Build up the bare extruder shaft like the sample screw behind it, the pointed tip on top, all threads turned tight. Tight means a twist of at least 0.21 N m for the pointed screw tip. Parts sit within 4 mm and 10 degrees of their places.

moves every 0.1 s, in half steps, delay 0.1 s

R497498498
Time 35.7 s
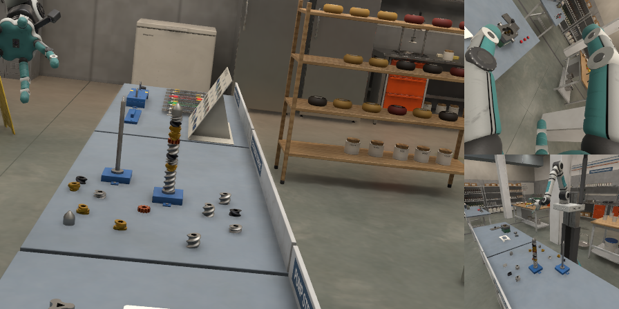C515 R390559602515529405401503486158t500410647i585472647m553573647r447573647l415472647e328454648

Ri502499499l498499499
Ri510497495l490497495
Ri519494489l481494489
Ri518494489l482494489
Ri516495489l484495489
Ri512496491l488496491
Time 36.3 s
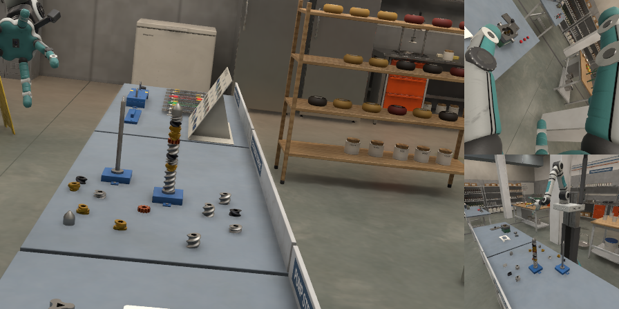C515 R389559602515529405401503486158t500410647i603466637m553573647r447573647l397466637e328454648

hold
hold
hold
B502502500
B506508500
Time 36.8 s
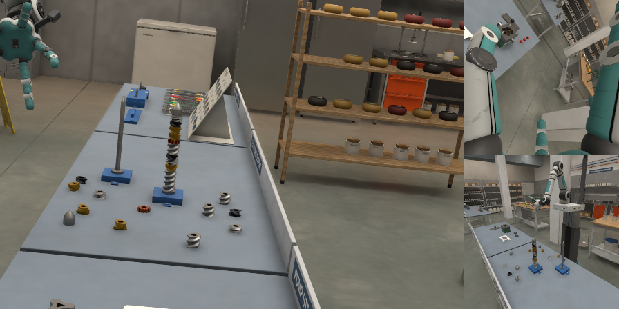C515 R389559602515529405401503486158t500410647i613463629m553573647r447573647l387463629e328454648

B513516500
B520524500
B526532500
B531538500
B535543500
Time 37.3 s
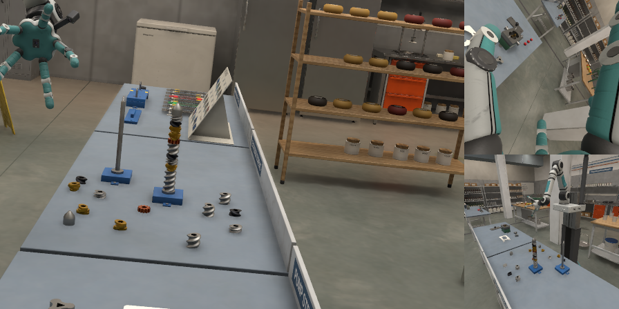C515 R400559613515529405401504486158t500410647i613463629m553573647r447573647l387463629e338454657

B538547500
B541550500
B542552500
B542552500
B542552500
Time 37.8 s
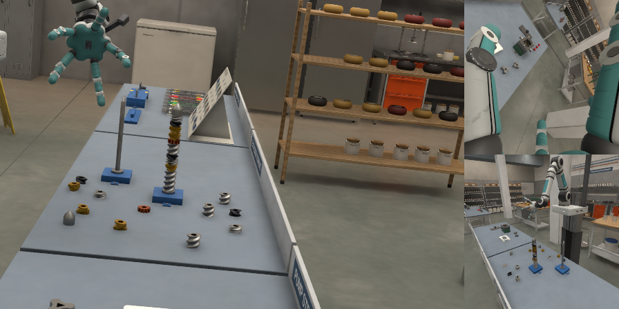C515 R425559637515529405401503486158t500410647i613463629m553573647r447573647l387463629e362454680

B540549501
B537546501
B534541500
B530536500
B524530500
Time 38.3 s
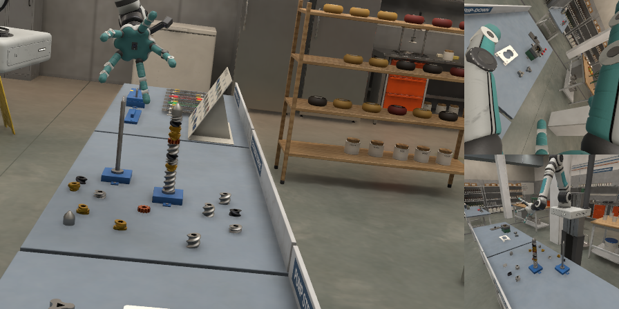C515 R449559660515529405401503486158t500410647i613463629m553573647r447573647l387463629e385454704

B518523500
B512514500
B505506500
hold
hold
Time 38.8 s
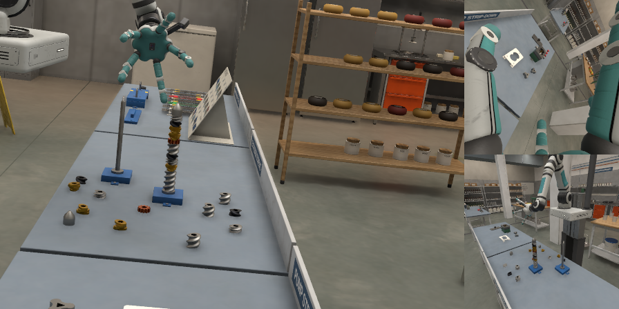C515 R457559668515529405401503486158t500410647i613463629m553573647r447573647l387463629e395453713

hold
hold
hold
hold
hold
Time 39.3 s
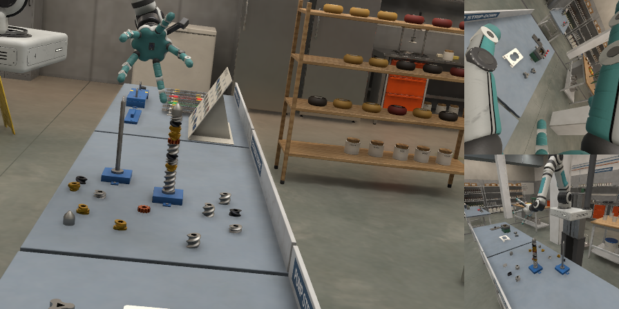C515 R456559668515529405401503486158t500410647i613463629m553573647r447573647l387463629e395454713

R497502501507500497500t500501500m499499500r501499500
R501506505516502493500t500505500m497496500r503496500
R503510511528504489500t500508500m496494500r504494500
R505514515538506483500t500510500m495493500r505493500
R506520517548510482500t500510500m494492500r506492500
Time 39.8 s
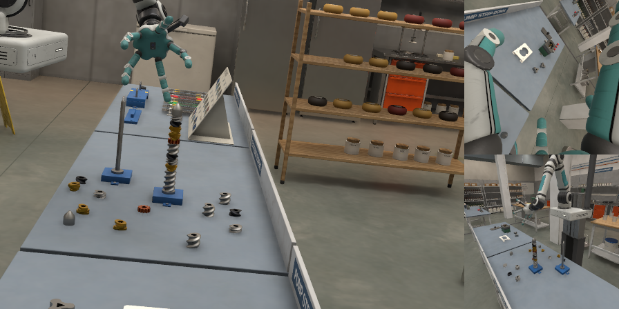C515 R457561670515542410401511489151t500417647i613463629m549567647r451567647l387463629e392452712

R508524521555514482500t500508500m494492500r506492500
R511528525558516481500t500506500m494491500r506491500
R514530527557520483500t500505500m494491500r506491500
R516536528557524483500t500506500m494491500r506491500
R520542528557526483500t500506500m494492500r506492500
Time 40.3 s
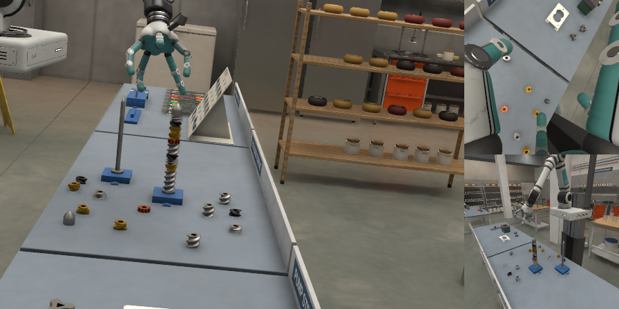C515 R461570678513579440405527515121t500429647i613463629m540554647r460554647l387463629e382448707

R524548531556530485500t500507500m497497500r503497500
R524552533555534486500t500508500m498497500r502497500
R525552532554536488500t500499500m498497500r502497500
R523548528552538491500t500511499i498501502m491488498r509488498l502501502
R521546527549540492500t500499500i500501500m499500500r501500500l500501500
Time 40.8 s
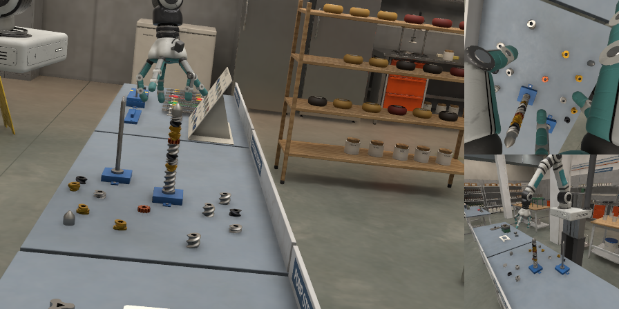C515 R468584688512598482420521556105t500436647i613463629m535547647r465547647l387463629e388450702

R519544523548544494500t500502500i500500499l500500499
R518540520547546496500t500501500i501499499m503504500r497504500l499499499
R517538518544546496500t500502500i501499499m502502500r498502500l499499499
R514534515540540499500t500501500
R511528513535534500500
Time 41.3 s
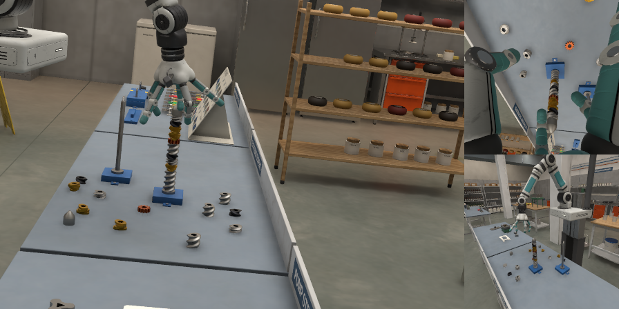C515 R474596695517597517451493587101t500441647i613463629m534547647r466547647l387463629e399455696

R507518511525524501500i501500499l499500499
R503510507518516501500
R501504503
hold
hold
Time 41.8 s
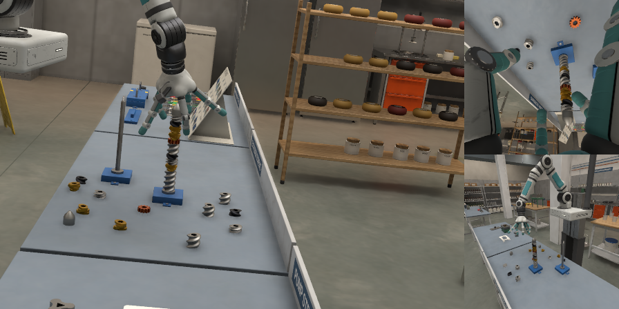C515 R476600698520593531466477591101t500441647i611464631m534547647r466547647l389464631e405459692

hold
hold
hold
R495498497
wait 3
R507504504497504498500t500503500i502499498m498497500r502497500l498499498
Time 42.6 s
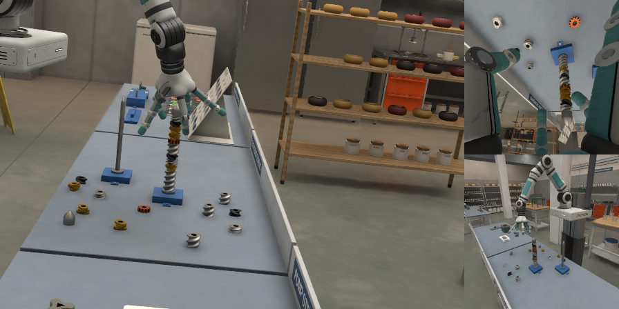C515 R476600698519593531466477591101t500441647i611464631m534547647r466547647l389464631e404459691

R516514508491510495500t500507500m496494500r504494500
R531530514484516492500t500510500m494492500r506492500
R541544520480520490500t500511500i501500499m494491500r506491500l499500499
R550560525480526490500t500511500m493491500r507491500
R548574524485530493500t500502500m499499500r501499500
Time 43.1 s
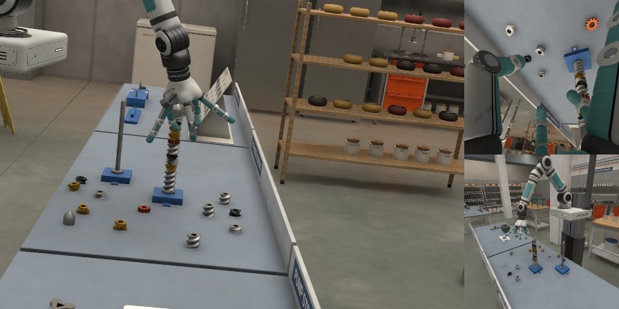C515 R483606701527595519475488596083t500451647i612463630m529540647r471540647l388463630e409463696

R542578523491528499500t500510497i499500500m494492498r506492498l501500500
R533578520497526505500t500502500i502499498m499498500r501498500l498499498
R527574516500524507500t500504500m497496500r503496500
R526570515501522510500t500510498i502500498m494492498r506492498l498500498
R525568517500520512500t500501500i502500498m500499500r500499500l498500498
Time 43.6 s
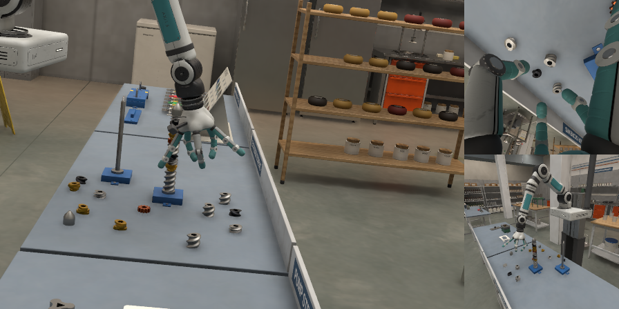C515 R494628707528596505500495600066t500460646i611464631m524533646r476533646l389464631e426479703

R524570522500518519500m501501501r500501501
R528570524501516526500i504499496m502503501r498503501l496499496
R526562523498512527500
R519550519497506524500
R509534512499502518500
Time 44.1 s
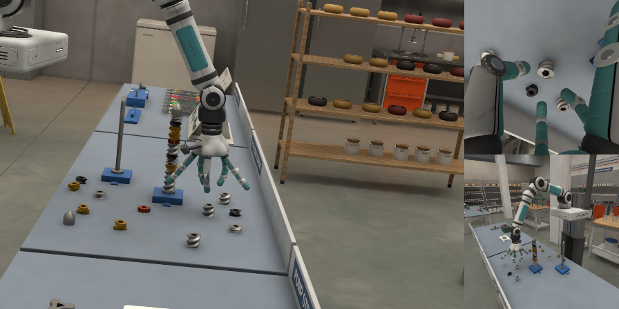C515 R501647713509600500516498599062t500461646i610465632m523532647r477532647l389465631e437501708

R501522505
R497512501501500503500
R498502499
hold
hold
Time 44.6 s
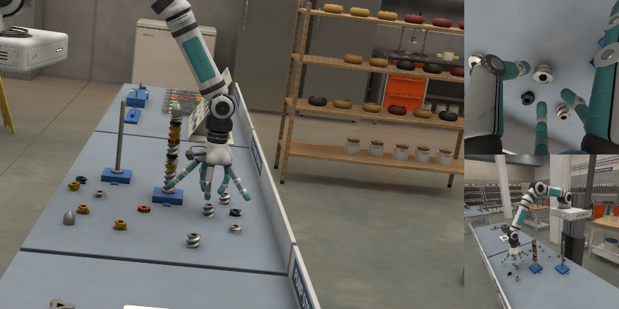C515 R502653715500600500517500599063t500461646i611465631m523532647r477532647l389464631e440510710

R498504499i502499498m500499500r500499500l498499498
R499510502t500504500m498496500r502496500
R500518504m497496500r503496500
R501524505500498500500t500504500m497496500r503496500
R502530504t500504500i502499498m497496500r503496500
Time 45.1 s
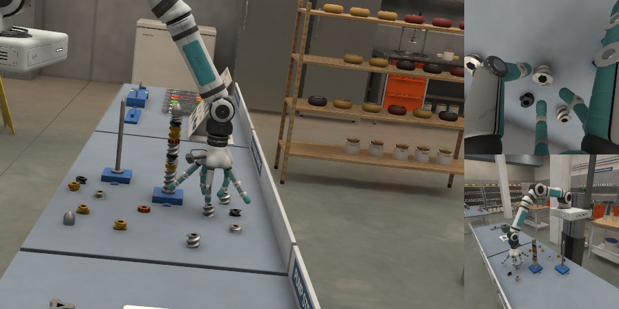C515 R503655715500600500517500599057t500464646i611464631m522529647r478529647l389464631e440512710

R501532503t500504500m497496500r503496500
R499528502t500504500
R498520499t500502499i500500499m498498499r502498499
R498510499t500500501i501500499m499499500r501499500
R498504499t500503500i501500499m498497500r502497500
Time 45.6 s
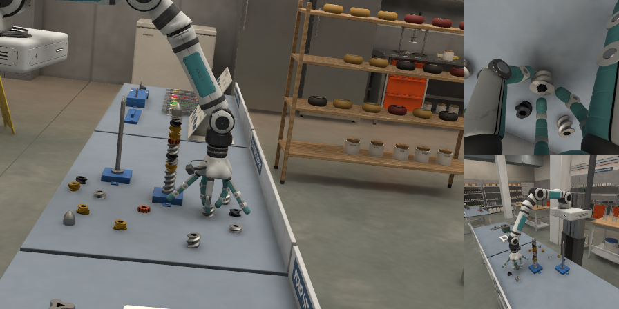C515 R503664716499600500516500599045t500469646i611464631m518524646r482524646l389464631e442519711

hold
R497500498t500505500m497496500r503496500
Rt500504500m497496500r503496500
Rt500504500m497496500r503496500
Rt500499500m497496500r503496500
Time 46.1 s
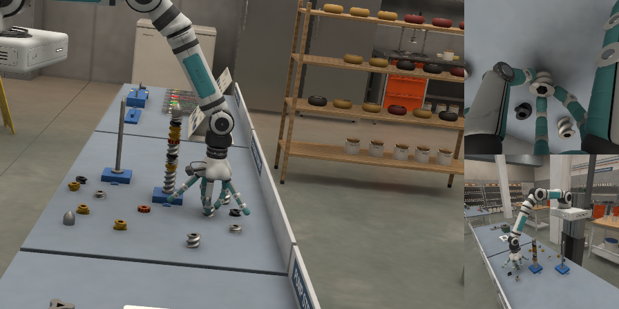C515 R503664716500600500516500599034t500474646i611464631m515520647r485520647l389464631e442520711

Rt500499500m500500499r503496500
Rr503496500
R499494497t500501500m499499500r501499500
R497486498t500505498i501499499m497496499r502498498l500500499
R492476498t500506498i498500502m496495499r502497498l503501502
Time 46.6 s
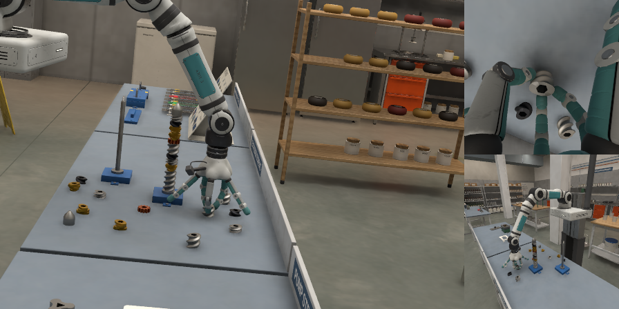C515 R503664716500600500516500599032t500473647i611464631m514519646r488517647l389464631e442520711

R480462498t500505498i496501503m497496498l504501503
R467448497501502498500t500505498i495502504m497496498r502497498l503501503
R446438493500504500500t500506497i494502505m497495497r502496497l502500502
R428434492500506500500t500507497i494502505m497494497r503495497l502500501
R414436492500506500500i494502505m496494497l503501502
